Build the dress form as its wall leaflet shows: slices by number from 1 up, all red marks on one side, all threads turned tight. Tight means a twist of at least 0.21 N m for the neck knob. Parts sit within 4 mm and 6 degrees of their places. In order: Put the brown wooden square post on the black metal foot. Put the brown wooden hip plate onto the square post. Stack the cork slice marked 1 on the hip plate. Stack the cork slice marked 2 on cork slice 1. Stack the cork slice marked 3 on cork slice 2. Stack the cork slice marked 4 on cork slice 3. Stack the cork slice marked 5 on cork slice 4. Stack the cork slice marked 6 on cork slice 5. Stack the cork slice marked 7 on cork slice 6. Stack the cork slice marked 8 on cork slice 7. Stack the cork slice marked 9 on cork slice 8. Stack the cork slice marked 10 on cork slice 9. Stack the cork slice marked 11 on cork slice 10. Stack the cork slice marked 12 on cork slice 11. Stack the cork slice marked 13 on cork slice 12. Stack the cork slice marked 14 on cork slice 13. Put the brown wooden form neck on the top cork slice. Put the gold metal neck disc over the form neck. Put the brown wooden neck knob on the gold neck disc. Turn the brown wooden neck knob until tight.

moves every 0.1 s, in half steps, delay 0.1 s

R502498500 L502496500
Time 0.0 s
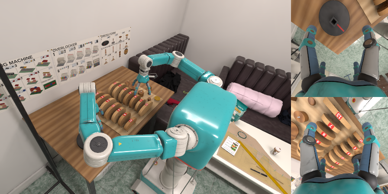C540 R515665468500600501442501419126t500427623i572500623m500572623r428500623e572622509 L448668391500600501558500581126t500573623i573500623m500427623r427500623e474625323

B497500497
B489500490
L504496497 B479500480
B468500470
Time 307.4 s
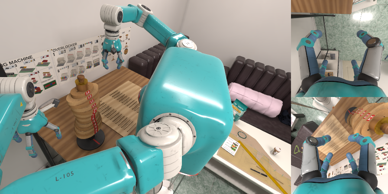C540 R472593418500600500416500554059t500464623i537500623m500536623r464500623e502553482 L423623330498600501598502520107t500560623i560500623m500440623r439500623e448572260

hold
hold
hold
hold
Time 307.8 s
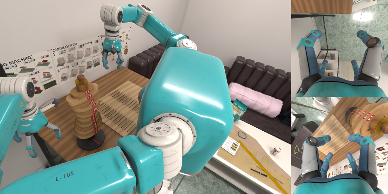C540 R472593418500600500416500554059t500464623i537500623m500536623r464500623e502553482 L423623330498600501598502520107t500560623i560500623m500440623r439500623e448572260

done
